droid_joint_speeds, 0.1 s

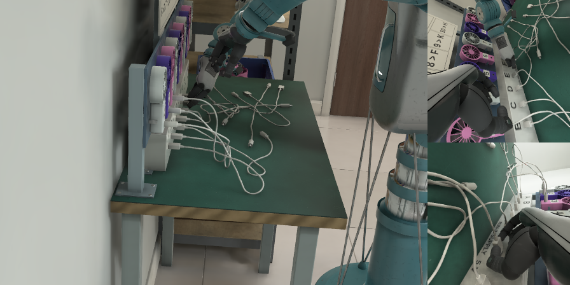R joints 87 10 -127 54 1 16 41, 632 -21 40, 59 11 -80, -18 98 0, 5, tips 18 33 106, 18 60 108, 7 46 62. L joints 114 48 -123 118 49 -38 28, 522 169 191, 33 21 -92, -53 85 0, 11, tips 17 -28 106, 18 -65 108, 6 -44 74. Torso joints 291. Base. Camera 309 1539 605, 14 -91 -39, -98 -18 6

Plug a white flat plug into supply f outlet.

[-0.05, -0.09, 0.00, -0.27, 0.00, 0.17, 0.02, 1.00, 0.006, 0.025, -0.013, 0.015, -0.021, -0.013, 0.000, 0.000, 0.000, 0.00, 0.00, 0.00, -0.01, 0.00, 0.01, 0.00, 0.88, 0.000, 0.000, 0.000, 0.000, 0.000, 0.000, 0.000, 0.000, 0.000, 0.000, 0.000, 0.000, 0.00]
